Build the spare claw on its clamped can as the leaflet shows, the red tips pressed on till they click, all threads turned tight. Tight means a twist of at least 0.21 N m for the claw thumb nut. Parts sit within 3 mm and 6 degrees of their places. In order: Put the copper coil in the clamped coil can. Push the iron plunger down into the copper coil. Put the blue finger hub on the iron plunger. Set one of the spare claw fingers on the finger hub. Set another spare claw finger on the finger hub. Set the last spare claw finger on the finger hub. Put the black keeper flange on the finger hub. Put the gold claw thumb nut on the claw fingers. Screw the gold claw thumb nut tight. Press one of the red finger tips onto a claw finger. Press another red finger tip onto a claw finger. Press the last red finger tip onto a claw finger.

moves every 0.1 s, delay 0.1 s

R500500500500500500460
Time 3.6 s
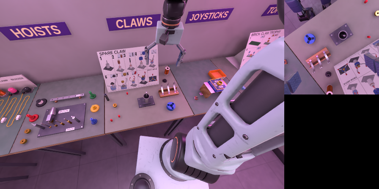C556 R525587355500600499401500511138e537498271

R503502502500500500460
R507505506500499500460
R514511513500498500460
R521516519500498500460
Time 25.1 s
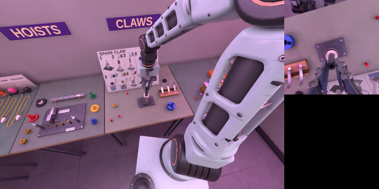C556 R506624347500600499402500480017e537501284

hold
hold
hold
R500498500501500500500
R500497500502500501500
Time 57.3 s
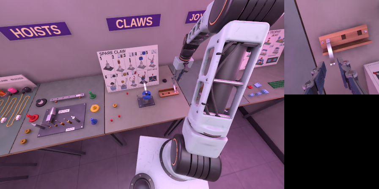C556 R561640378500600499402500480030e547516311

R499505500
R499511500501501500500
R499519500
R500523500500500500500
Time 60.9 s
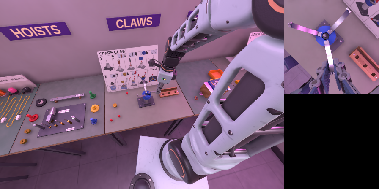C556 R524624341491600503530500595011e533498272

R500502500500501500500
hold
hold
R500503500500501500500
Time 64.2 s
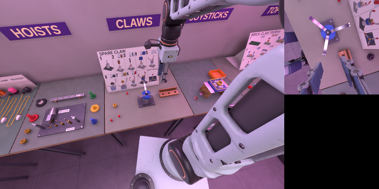C556 R525600348500600499488501599045e534497267

R518501540499474499500
R519513544500471499500
R518522544500469500500
R518527541501469500500
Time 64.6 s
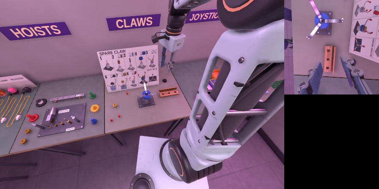C556 R532598364500600499449501586046e531501281

R517531540501469500500e498519543
R516533538501468500500
R515536536501469500500
R514538533501471500500
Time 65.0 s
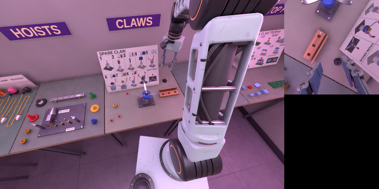C556 R540613383500600498413501549046e530509301

R513542531501471500500
R511544527501473500500
R509546522501475500500
R507547517501477500500
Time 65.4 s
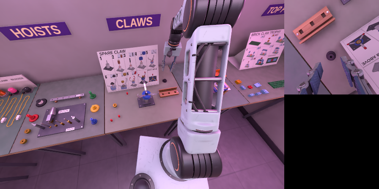C556 R546631396500600498400500509046e535521317

R504544512501481500500
R502539507501485500500
R501527503501491500500
R500516500501496500500
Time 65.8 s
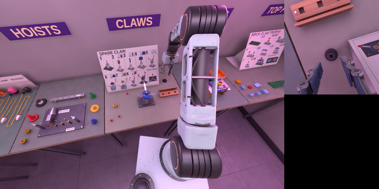C556 R547649400500600498402500482046e539532327

R500507500501498500500
hold
R500500500
hold
R500500500
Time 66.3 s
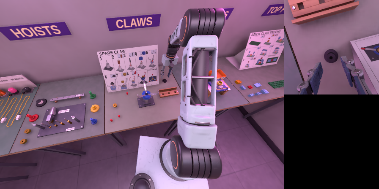C556 R547652400500600499402500479046e539533328

R500504500
R500508500500501500500
R500514500
R500518500
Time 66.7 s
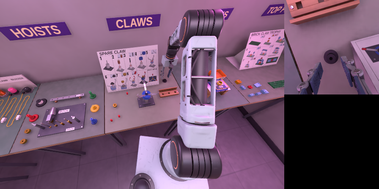C556 R547654401500600499402500480046e539534329

R500516500
R500510500
R500504500
R500502499
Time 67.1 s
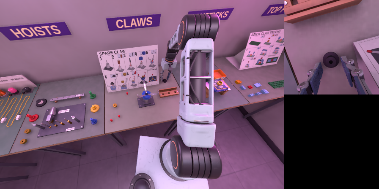C556 R547660400500600499402500480046e539537331

hold
R500500500500500500467
hold
hold
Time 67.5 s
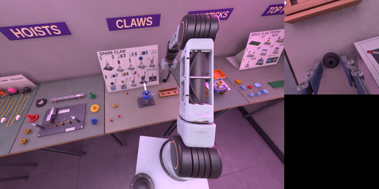C556 R547660400500600499402500480046e539538331

hold
hold
hold
hold
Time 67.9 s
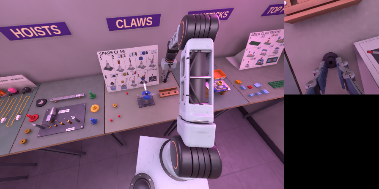C556 R547660400500600499402500480022e539538331

hold
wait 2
R499494499
R498486498
R493476491
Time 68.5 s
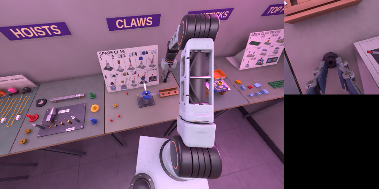C556 R547660400500600499402500480022e539537331

R487469483
R480466475
R475467468
R472469465
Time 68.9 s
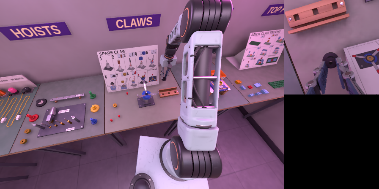C556 R542647393500600500402500480022e536526322

R470471463
R469474461
R469476461499500501500
R469477460
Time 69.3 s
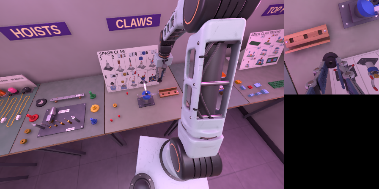C556 R529634377500600500402501480022e531512306

R468477460
R468479461
R469482461
R475490467
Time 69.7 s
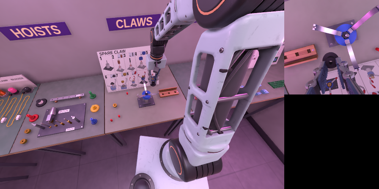C556 R517626362500600500402500480022e528503289

R480497474
R488504486
R494507494
R499506499
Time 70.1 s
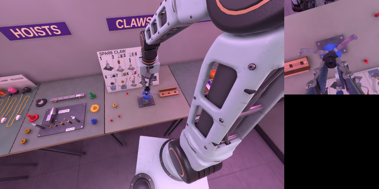C556 R507622349500600500402500480022e528501281

hold
hold
hold
R500504501
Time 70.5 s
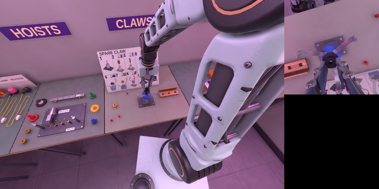C556 R506624348500600499402500480022e528501282

R500508501
R500509500
R500508500
R500505500
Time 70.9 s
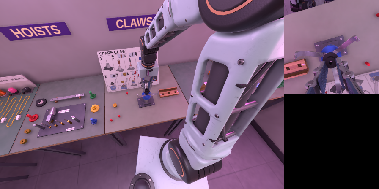C556 R506627348500600499402500480022e527501283

hold
hold
R500503500
R500507500
R500511500
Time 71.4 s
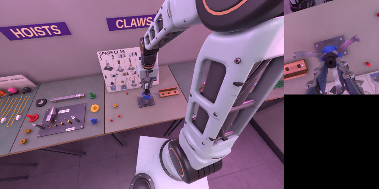C556 R506628349500600499402500480022e527502285

R500513500
R500513500
R500515500
R500516500
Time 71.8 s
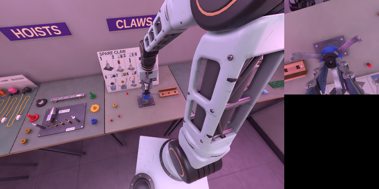C556 R506631349500600499402500480022e526503287

hold
hold
hold
R500498500
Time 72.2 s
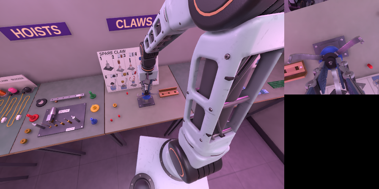C556 R506634348500600499402499480022e526503288

R500490500
R500489500
R500490500
R500494500
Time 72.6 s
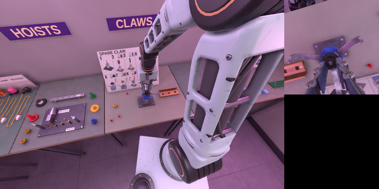C556 R506632348500600499402500480022e526503286

hold
hold
hold
R500504500498499499500
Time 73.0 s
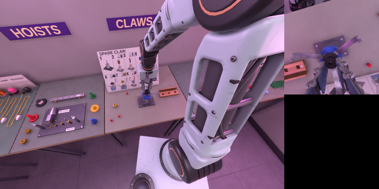C556 R506630348500600499402500480022e526502285

R499508501
R499511501498500499500
R499513501
R500514501500500500500
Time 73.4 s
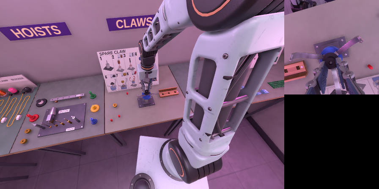C556 R506631349501600497402500479022e525503289

hold
hold
R499511501
R499507501
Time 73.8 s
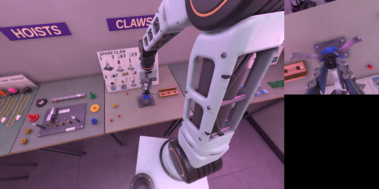C556 R506631349501600497402500479022e525503289

R499502501
R500497501
R500492500
R500492500
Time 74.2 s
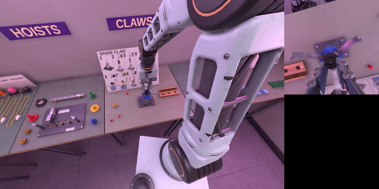C556 R506630349501600497402500479022e526503288

R500496500
hold
hold
R500500500
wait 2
R500502500
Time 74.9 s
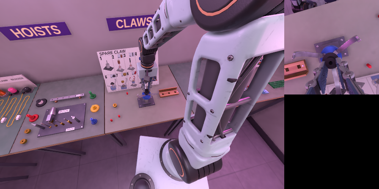C556 R506629349501600497402500479022e526503286

R500503499501500501500
R500504499
R500503500
hold
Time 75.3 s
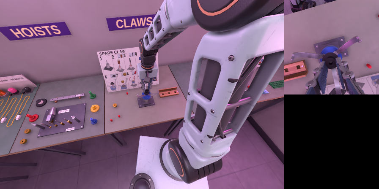C556 R506629348500600498402500479022e526503286

R500501500
hold
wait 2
R500502500
R500505500
